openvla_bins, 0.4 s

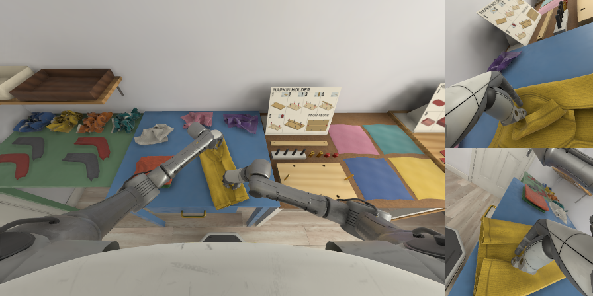R 42 199 758, 0 59 81, -97 -20 15, 0, tips 17 38 134, 17 62 136, 7 47 80, -11 43 72. L -30 -10 903, -1 58 81, -71 57 -42, 0, tips 17 -39 134, 17 -63 136, 7 -47 80, -11 -43 72. Base. Head 0 54. Camera 1529, 0 -58 -81

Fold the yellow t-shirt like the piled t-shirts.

127 129 127 128 130 131 1 128 128 128 128 128 128 128 128 128 128 128 128 130 130 129 128 130 131 0 128 128 128 128 128 128 128 128 128 128 128 128 128 128 128 128 128
